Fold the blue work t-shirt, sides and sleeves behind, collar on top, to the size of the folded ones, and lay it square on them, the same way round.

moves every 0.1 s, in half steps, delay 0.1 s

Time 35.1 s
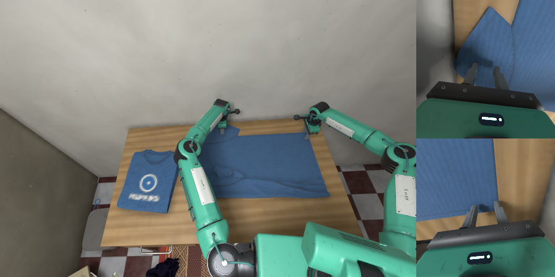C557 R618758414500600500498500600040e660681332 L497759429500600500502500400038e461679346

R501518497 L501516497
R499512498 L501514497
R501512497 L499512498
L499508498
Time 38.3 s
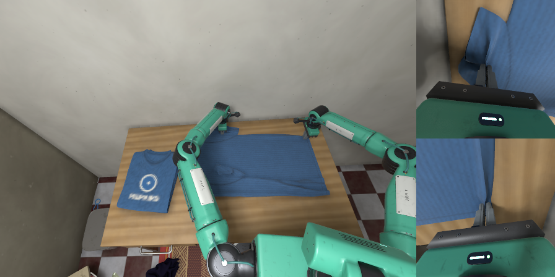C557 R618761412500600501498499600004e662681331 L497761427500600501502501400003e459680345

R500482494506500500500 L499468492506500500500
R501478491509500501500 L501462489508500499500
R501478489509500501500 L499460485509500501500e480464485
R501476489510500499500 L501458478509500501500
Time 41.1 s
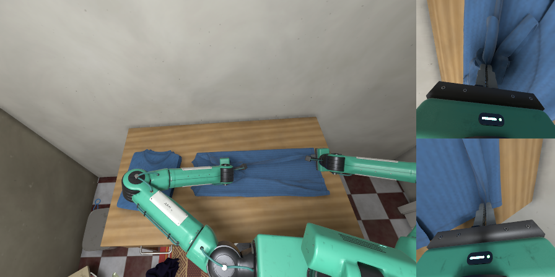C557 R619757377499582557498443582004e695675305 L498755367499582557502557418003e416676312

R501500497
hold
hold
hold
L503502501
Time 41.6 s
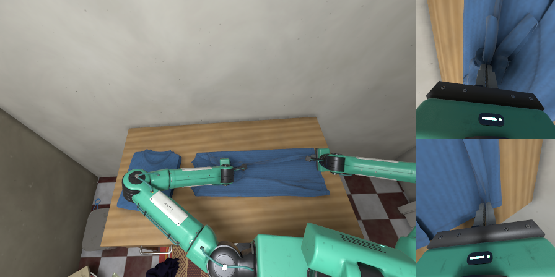C557 R619757377499582557498443582004e695675305 L498755367499582557502557418003e416676312

R502502499
hold
hold
hold
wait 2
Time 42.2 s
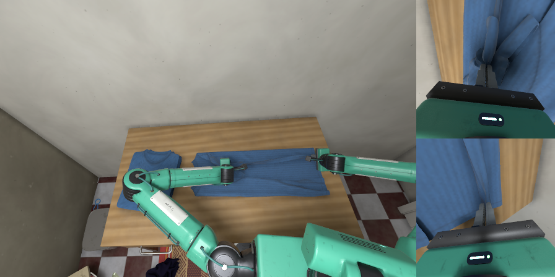C557 R620757377499582557498443582004e695675305 L498755368499582557502557418003e416676312

R501500497502500499511 L501498497500500500512
R501500497502500499524 L501496497500500500525
R501502496 L501496496
R499502492 L500496494
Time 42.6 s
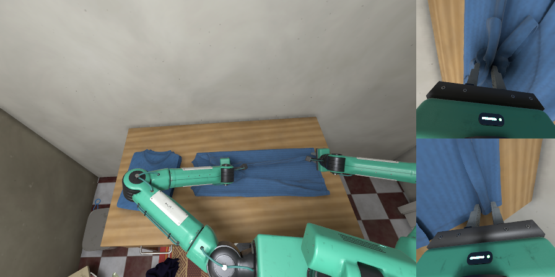C557 R620757377499582558498442582028e696675305 L498754367499582557502557418028e416676312

R499500484 L501498489
R500500475e503496495 L501500483
R502498468e509494489 L501498477
R502494461e510494486 L499494473500500500503
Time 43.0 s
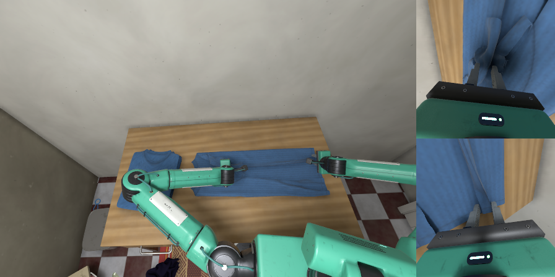C557 R620756372499582558498442582028e697675303 L499753364499582557502557418028e415676311

R501484458500500500503 L499484466
R501474460498502501500 L502474461
R503478470497506503500 L504472473499494498500
R501484478497512503500 L506474487497488497500
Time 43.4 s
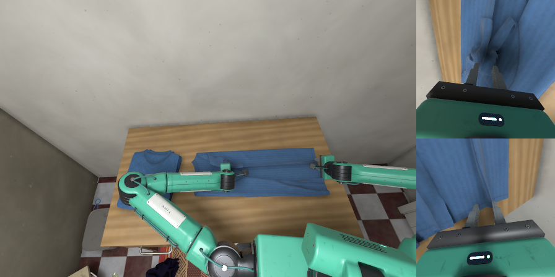C557 R620752365499582557499443582031e700673299 L499749358499582557502557418031e413675309

R501488483495514504500 L511476494495486497500
R499488484495514504500 L513476496494484496500
R501486483496516506500 L515474493496484495500
R502486480496518506500 L516474492496484495500
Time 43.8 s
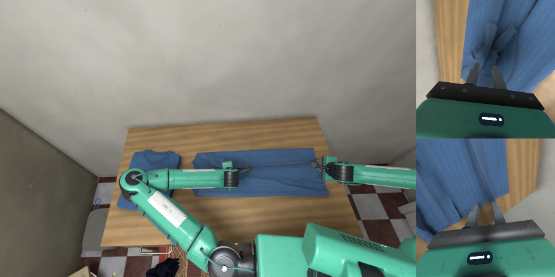C557 R620749361503584554512446584031e700672298 L502742356495584554515554417031e416671312

R501484478494518506500 L520474496494482494500
R501486478494518506500 L522474497494480494500e532472527
R502486480493520504500e493486504 L526474496494480494500
R501486478494522506503e493484504 L530476496494480494500
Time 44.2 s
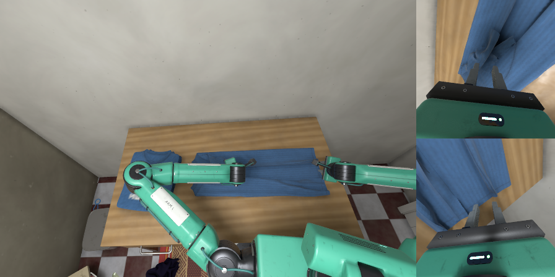C557 R621745356507587549526451583031e700670298 L507736356491587548530549418031e422666318

R499486477494522506500 L534476499494478494500
R501488478492522507500 L538478500493478492503
R501488478492522507500 L540480501493476492500
R501488478492524507500 L543482503493476492500
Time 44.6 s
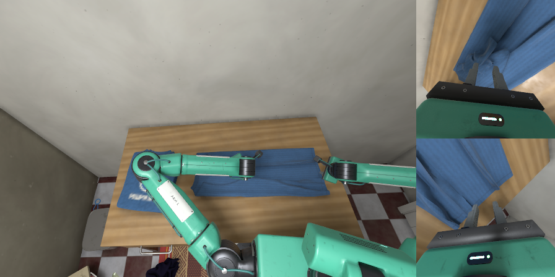C557 R621742352510590543543458580034e700668298 L515731356489590542547542422034e431662325

R501490478492524507500 L548484505494476494500
R501492478492524507500 L553486508493476492500
R502492480492524507500 L556490509493476492500
R500492481492524509500 L560492510491476492500e562488534
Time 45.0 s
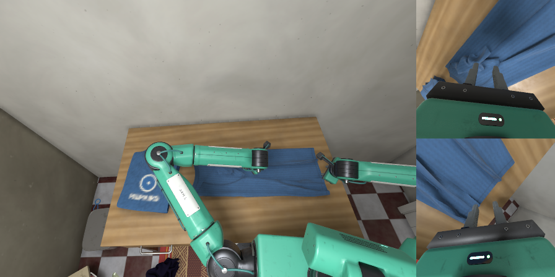C557 R621740348512593536558464573034e700667298 L525728358487593535561536429034e440660331

R500494481492524509500 L565494512491476492500e564490534
R502496480492526507503 L568496513493476492503e568496532
R501498483492526507500 L570502515493476492500
R499498484492524507500e498494501 L573504516493476492500
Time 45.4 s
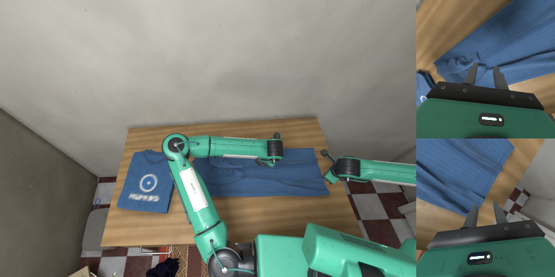C557 R621738344512596527575474561037e700667297 L542726361486596526577526442037e458659341

R501500483492524507500e501492497 L576506519493476492500
R501500483492524507500 L578508520493476492500
R499502485492524507500 L581512522495476491500
R499504485492524507500 L583514521495476491500
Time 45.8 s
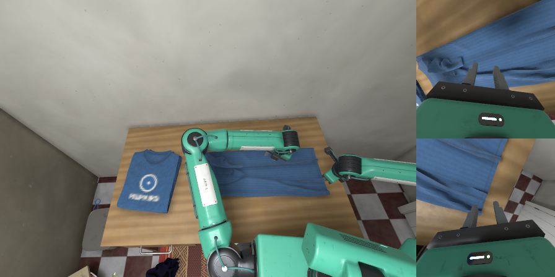C557 R622738341511598518586482547037e700667297 L560728366488598518588519457037e475662347

R500506487494522506500 L583516523493478492500
R498506488494522506500 L584516525493478492500
R498506488494522506500 L584520525495478491500
R499506490494520506503 L582522525495480491500
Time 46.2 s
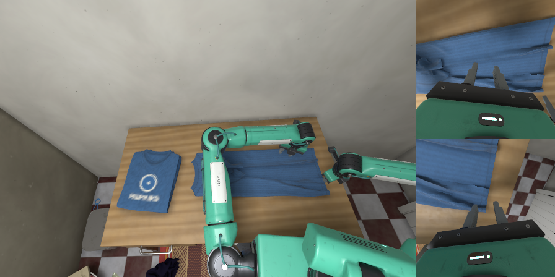C557 R622739338508599511594488532037e701668296 L579732372491599510595512472037e493667350

R499508490494520506500 L582522523496480493500
R499508492494520506500 L580522524496480493500
R499508492494518506500 L578524525496482493500
R497510492494516506500 L578522525496484493503
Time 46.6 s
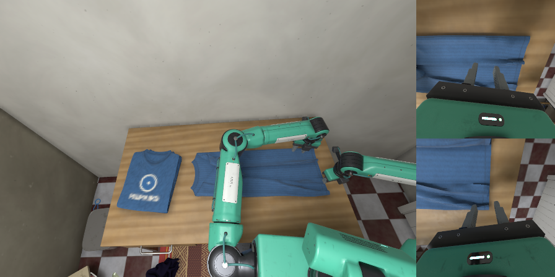C557 R622741336505600505598494518040e702670295 L597737378494600504599506487037e512673349

R498510494496516506500 L573522524497484492500
R498508494495516504500 L570524525497484492500
R498508494495514504500 L566524522498486494500
R498508494497512503500 L559520520499488496500
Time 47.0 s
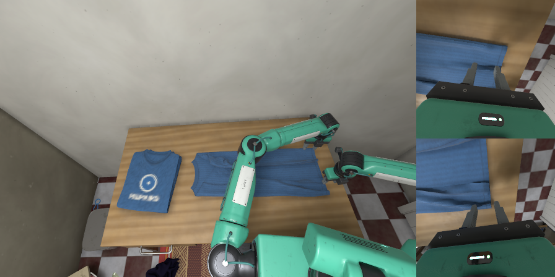C557 R622742336502600501600498507040e703671294 L612741383498600500600502498040e525678347

R499506496499508503500 L534512512
L507504502501498497500
hold
hold
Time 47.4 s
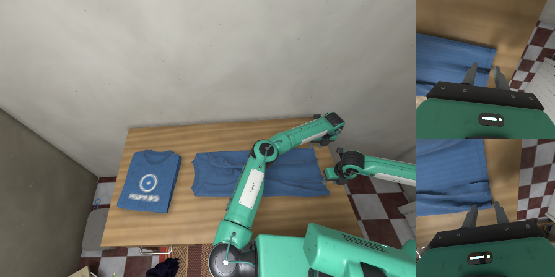C557 R622743335500600500600500502040e703672294 L618743385500600500600500502040e535682343

hold
hold
R495508497e494492506 L500510500
R493520498e494498508 L499520504
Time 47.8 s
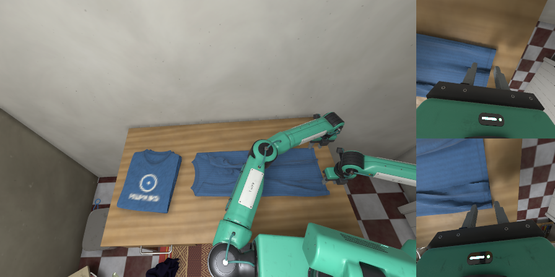C557 R622744335500600500600500502040e703672294 L618744385500600500600500502040e536682343

R493532498 L500532506
R493540498 L502538506
R493544498 L501544504
R493546498 L500546500
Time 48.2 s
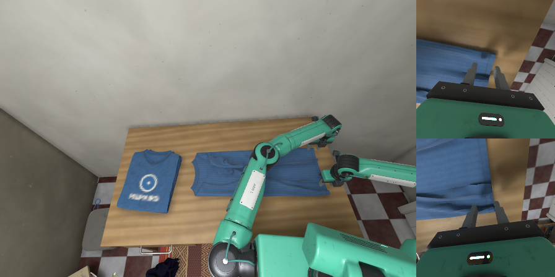C557 R621751335500600500600500502040e702674296 L619751387500600500600500502040e538686342

R496540499 L498540501
R497532499 L497532499
R499524498 L497522499
R497518499 L499516496
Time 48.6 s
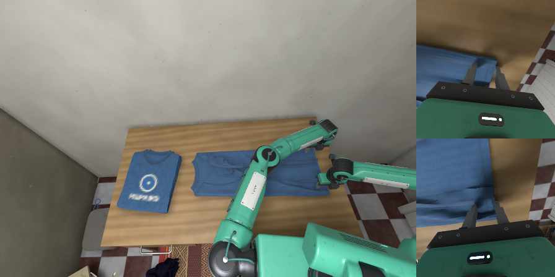C557 R620759335500600500600500502040e701679298 L619759387500600500600500502040e539691341

R497516499 L497514497
R497512499 L497512499
L497510499
hold
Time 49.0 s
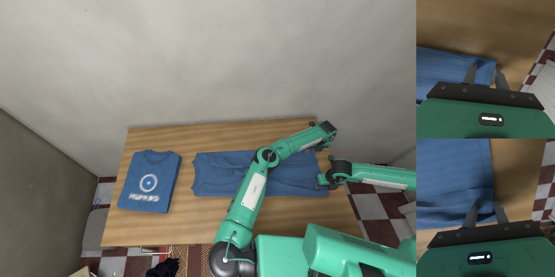C557 R620761335500600500600500502040e701680298 L619761387500600500600500502040e540692341

R499506498
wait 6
R497506499499500504500 L497510499499500509500
R497506499499500509493 L497510499499500515493
L496510499
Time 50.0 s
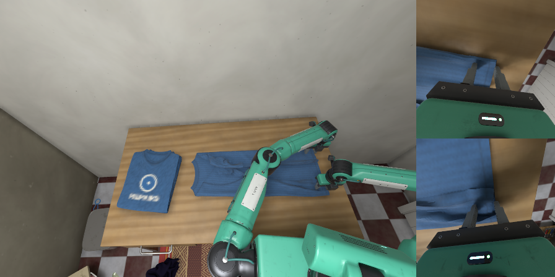C557 R620761335499600500600501502040e702680298 L619761387498600500600502502040e542692340

R495506497499500503496 L493510498502500506494
hold
R495506497500500500494 L491510499499500503494
R495506497 L489510499
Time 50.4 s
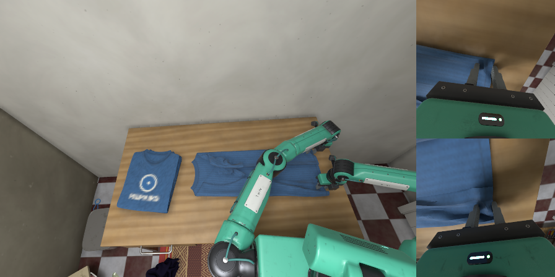C557 R620761335496600500600504502024e702681297 L619761387493600500600507502024e545692338

R493506498500500500495 L489510497501500502495
hold
R495506497500500500494 L491510499498500501493
R495506497 L491510499
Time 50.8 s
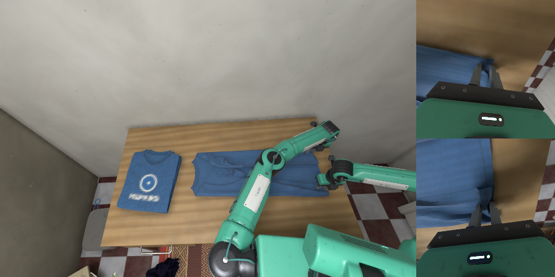C557 R619761335496600500600504502014e702681297 L618761387493600500600507502014e544692339

R495506497500500500494 L491510499501500502494
R493506498 L491510499
R496506499500500500495 L491510499
R495506497 L489510497
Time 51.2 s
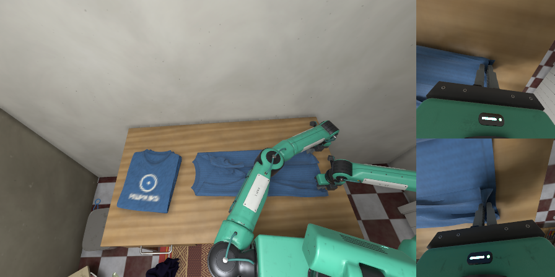C557 R618761335496600500600504502003e701681298 L618761387493600500600507502007e543692339

R493506498
L491510499
hold
hold
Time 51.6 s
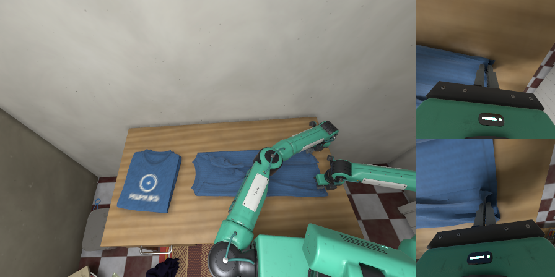C557 R617761335496600500600504502003e701681299 L617761387493600500600507502007e542692340

R499504498498500501511e500494500
R501500497498500501527
R505494496501500504500
R509488495500500506518
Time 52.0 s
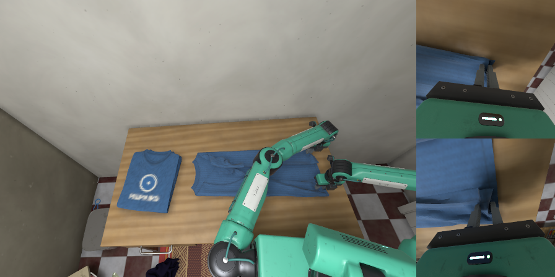C557 R618761335495600500600505502030e702680297 L617761387493600500600507502007e542692340

R511490496
R510496499501500502500
R506504500
R502512499
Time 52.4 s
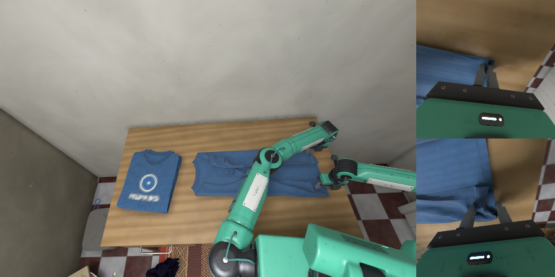C557 R620759335492600500600508502048e704680294 L617761387493600500600507502007e541692340

R500516500
R498516501
R497512499
hold
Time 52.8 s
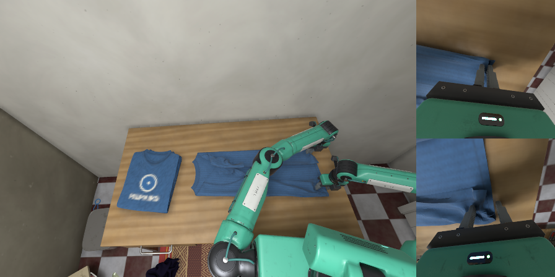C557 R621762335492600500600508502048e704681294 L617761387493600500600507502007e541692340

hold
hold
R497506499500500500495
R495506497500500500489
R493506498
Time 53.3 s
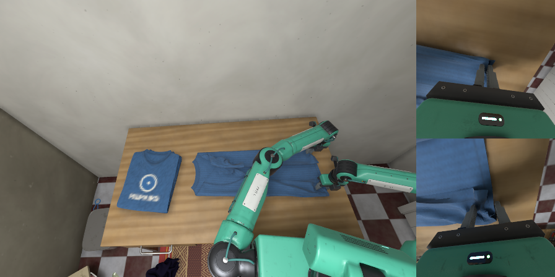C557 R620762335492600500600508502038e704681294 L617761387493600500600507502007e542692340

R493506498499500498490
R493506498499500498490
R495506497500500500496
R493506498
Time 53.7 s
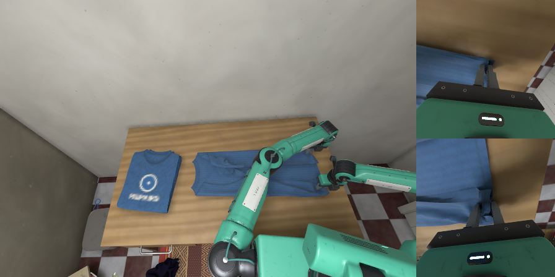C557 R619762335492600500600508502024e703681295 L617761387493600500600507502007e542692340

R493508498499500498494
R493506498
R495508497499500498495
R493508498
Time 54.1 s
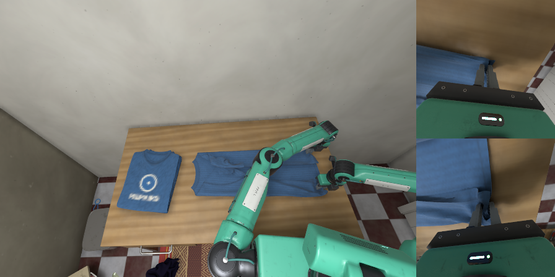C557 R618761335492600500600508502014e703681296 L617761387493600500600507502007e542692340

R495508497498500501494
R492508496
R492508496
R491508497
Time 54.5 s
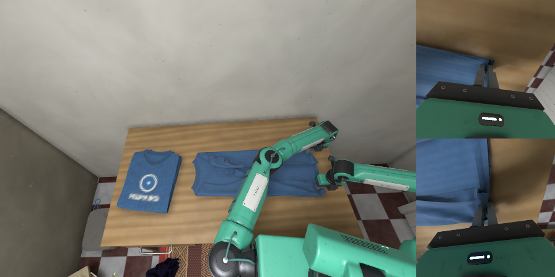C557 R617761335492600500600508502009e702681297 L617761387493600500600507502007e542692340

R491508497
R492508496
R495508497
hold
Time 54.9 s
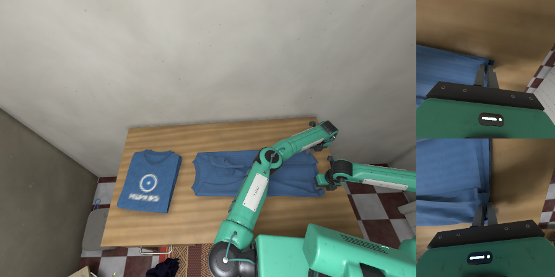C557 R616761335492600500600508502008e702681298 L617761387493600500600507502007e542692340

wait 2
R497492497 L493494498
R495474497499500498500e500482500 L493478498500500500500
R493462498501500497495e498474501 L493464498499500498495
R492458496501500497500e498474501 L492456496
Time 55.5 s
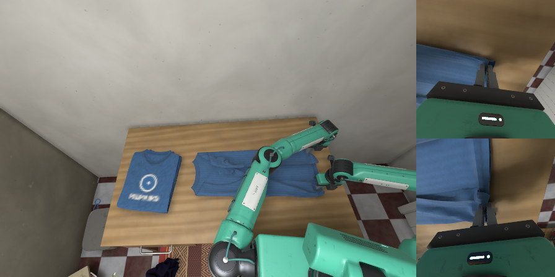C557 R616759335492600499600508502007e702680298 L616759387493600500600507502006e540690340

R491454497499500496500 L489452497501500497500
R485450499 L484450497501500496500
R477446499501498497500 L477446499
R472442497501498496500 L470442499499500498500
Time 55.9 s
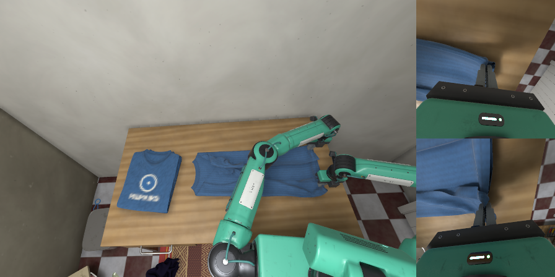C557 R613746335495600500600505502004e699672299 L614747387496600500600504502003e533682344

R465438497 L463438497499500496500
R457438497499500496500e466456530 L457436497
R449438500501500496500 L449438498499500496500
R443438500501500496500 L441436499501500496500
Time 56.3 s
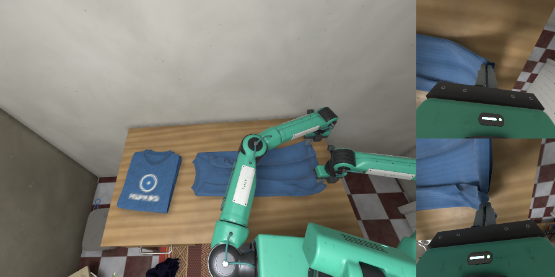C557 R605732335498600500600502503004e692663306 L606732387498600500600502502003e520674348

R436438498499500496500 L432438499501500496500
R430442498499500496500 L428444499499500496500
R423448498501500496500 L423446498499500496500e421466503
R419452497501500496500 L420452499499500496500
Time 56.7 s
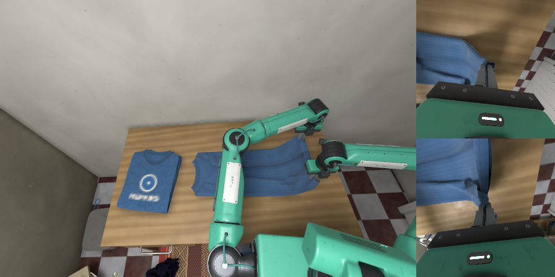C557 R591719335501600500600499502004e678654315 L591719387502600500600498502003e502666349

R417458498501500496500 L415456499
R417464498 L415462499499500498500
R417468498499500498500e417466530 L417468498501500496500
R422474499501500496500 L419476497
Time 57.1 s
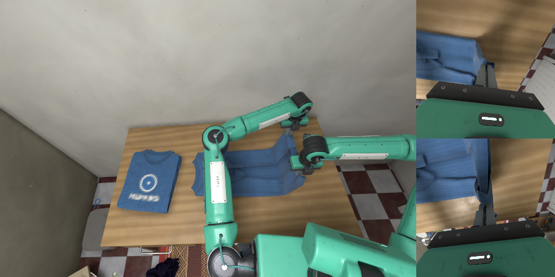C557 R572709335504600500600496502004e660646323 L572709387504600500600496502003e483662348

R425480497 L423480498499500498500
R430484498499500498500 L430482500499500498500
R438488497499500498500 L437488500499500498500
R444492497 L442492498499500498500
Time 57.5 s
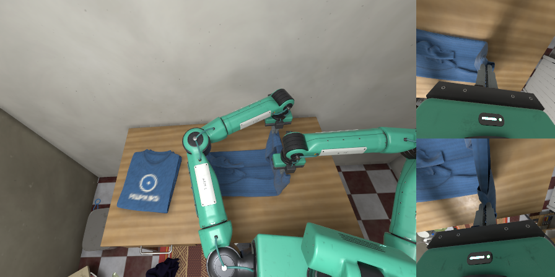C557 R558705335506600500600494502004e647642327 L558705387506600500600494502003e472661346

R453496499501500497500 L451494497499500498500
R463498497 L461496498
R480498498 L478500499
R496500499
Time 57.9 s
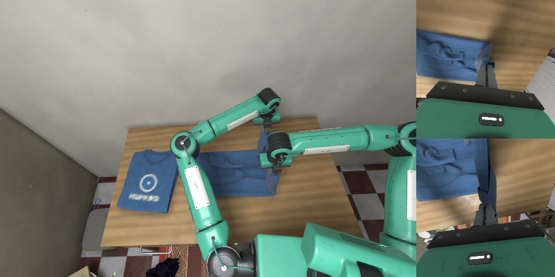C557 R546704335508600500600492502004e635640329 L545703387508600500600492502003e461662343

R501502497
hold
hold
hold
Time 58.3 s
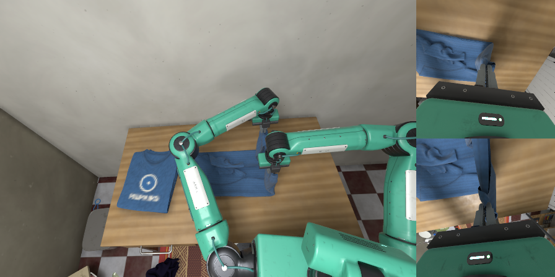C557 R546704335508600500600492502004e634641329 L545704387508600500600492502003e461662343

L501500496
hold
hold
L501500497
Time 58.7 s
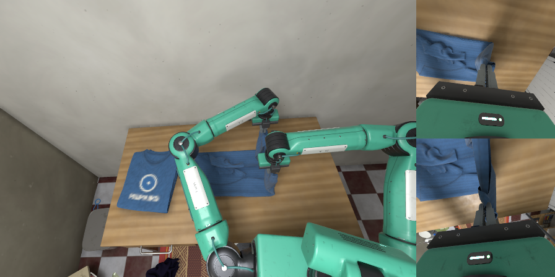C557 R546704335508600500600492502004e634641329 L545703387508600500600492502003e461662343

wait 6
R504500499 L505502496 B500500501
R508500497500502500500 L509502497 B500501503
R511502496 L515500499502502499500 B500501505
R514502498500502500500 L518500498 B500501507
R518502498500504500500 L527500498500504500500 B501502509
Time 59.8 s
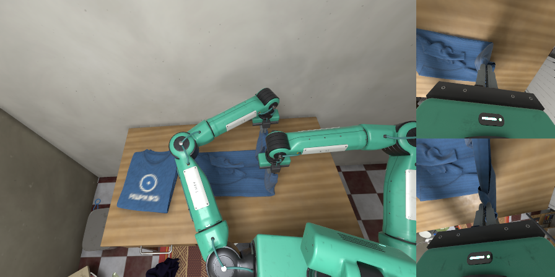C557 R546704335508600500600492502004e635641330 L546703387508600500600492502003e461662342

R523500499499506498500 L531500499500504500500 B501503511
R525502499499506498500 L533502498499504498500 B500503512
R529502498500506500500 L537502497499506498500 B500503514
R534500496502506499500 L544500495502508499500 B501504516
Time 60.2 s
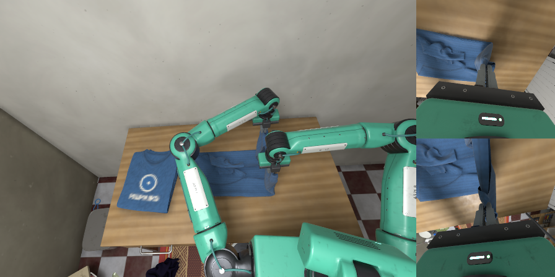C557 R546704335508600500600492502004e635641332 L546704387508600499600492502003e462662341

R537500498500506500500 L549500497502508499500 B501504517
R534502497499508498500 L551500497500508500500 B501504519
R538502497500508498500 L555500497500508500500 B501504520
R540502497500508500500 L554500496502508500500 B501505521
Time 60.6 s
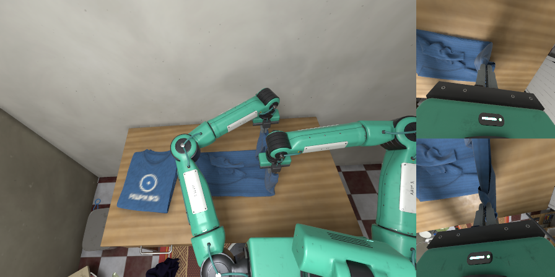C557 R547704335508600500600492502004e635641335 L546704387508600500600492501003e463661340

R542502497500510500500 L559500498502508500500 B500505522
R544500497500510500500 L561500498500508500500 B500505522
R546500496500508500500 L562502495500510500500 B501505523
R546502497500510498500e544496485 L562502496502510500500 B501505523
